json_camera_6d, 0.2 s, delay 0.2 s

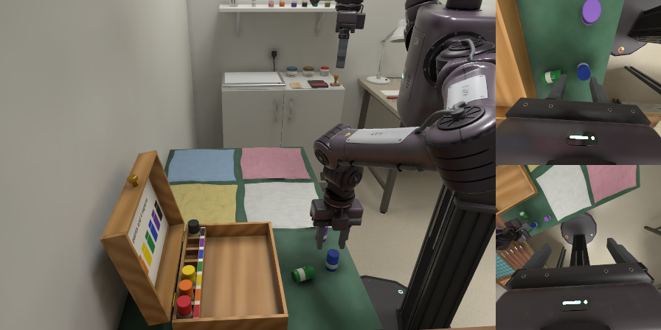R 253 -291 935, 0 87 50, 25 -48 84, 110. L 205 194 854, -1 87 50, 100 -2 5, 45. Base. Camera 681, 1 -87 -50
{"right": {"position": [0.253, -0.291, 0.935], "rotation": [-0.967, -0.129, 0.218, 0.253, -0.483, 0.838], "gripper": 0.110}, "left": {"position": [0.205, 0.194, 0.854], "rotation": [-0.048, -0.498, 0.866, 0.999, -0.015, 0.047], "gripper": 0.045}, "base": [0.000, 0.000, 0.000]}

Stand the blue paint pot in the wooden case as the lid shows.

{"right": {"position": [0.253, -0.291, 0.935], "rotation": [-0.967, -0.129, 0.218, 0.253, -0.483, 0.838], "gripper": 0.110}, "left": {"position": [0.217, 0.223, 0.873], "rotation": [-0.054, -0.498, 0.866, 0.999, -0.021, 0.050], "gripper": 0.045}, "base": [0.000, 0.000, 0.000]}
